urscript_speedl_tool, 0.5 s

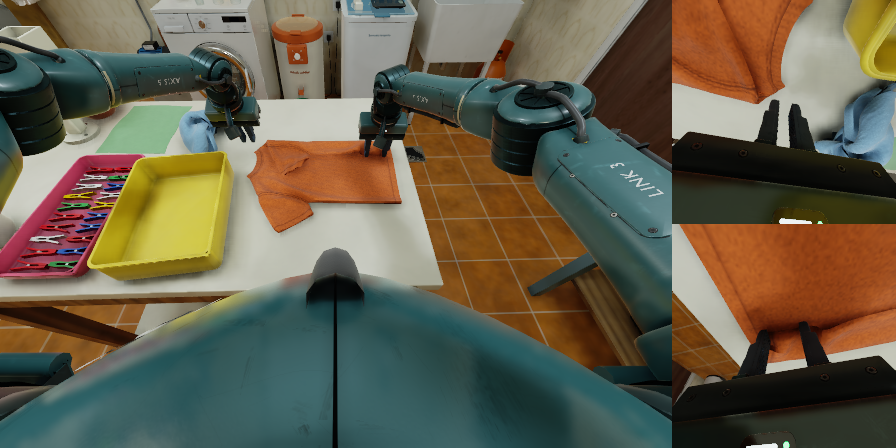R 111 458 568, -2 98 21, -100 -2 -1, 39. L -238 418 580, 0 94 34, -100 0 -2, 14. Base. Head 0 55. Camera 1355, 0 82 57, 100 0 0

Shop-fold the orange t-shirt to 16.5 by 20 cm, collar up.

speedl(in_tool([0.000, 0.000, -0.042, 0.02, 0.05, 0.00]), a=5) # right
rq_move(165) # right
speedl(in_tool([0.042, -0.018, -0.089, 0.00, 0.18, 0.00]), a=5) # left
rq_move(165) # left
set_base([0.000, 0.000, 0.000])
set_head([0.00, 0.00])
